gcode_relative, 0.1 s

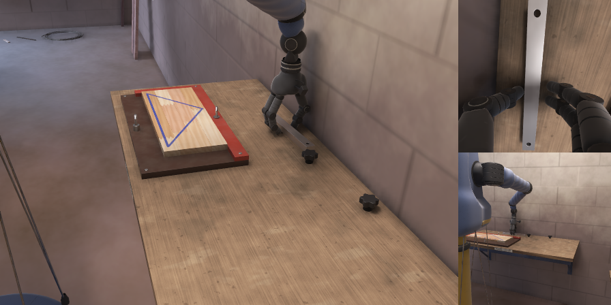R 955 -100 843, -2 0 -100, -100 5 2, 42, tips 0 -32 176, 15 32 178, -15 32 178. Base. Camera 203 -1236 1475, 39 79 -48, 90 -43 2

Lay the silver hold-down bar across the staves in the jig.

G91 G1 X0.0 Y0.0 Z0.0 A0.0 B0.0 C0.0 S41.1
